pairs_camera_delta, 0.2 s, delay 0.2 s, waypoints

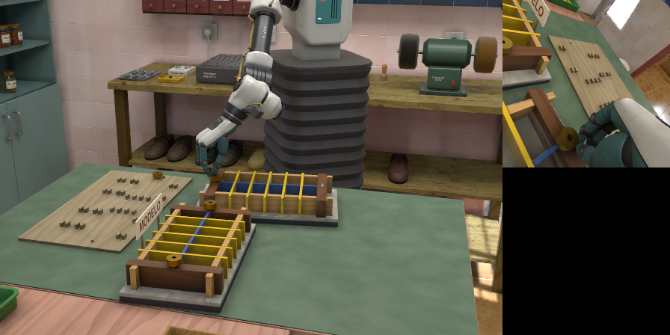R -98 9 1618, 0 94 33, -93 12 -35, 0, tips 18 47 122, 23 59 126, 6 46 123, -10 40 64, -21 39 58. Base. Camera 640, 0 -94 -34

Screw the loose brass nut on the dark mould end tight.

position x=+2 y=+1 z=-1 rotation rx=+0.0 ry=+12.2 rz=+4.5 grip=+1 thumb thumb_x=-2 thumb_y=+1 thumb_z=+0 index index_x=+0 index_y=-9 index_z=-1 middle middle_x=+0 middle_y=+1 middle_z=+1 ring ring_x=+0 ring_y=+0 ring_z=+1 little little_x=+0 little_y=+0 little_z=+1 | base forward=+0 left=+0 turn_left=-0.1
